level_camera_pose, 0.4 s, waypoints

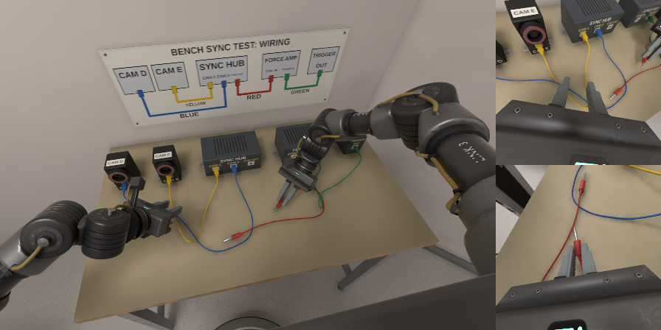R 113 677 402, -45 76 -47, -72 0 69, 12. L -207 578 321, 28 71 65, 92 0 -40, 32. Base. Camera 726, 0 78 63, 100 0 0
R528669350455576453428500569012 L448645330528571565592500460032 B500500500

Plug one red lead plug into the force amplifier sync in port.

R530665354442576469452500588000
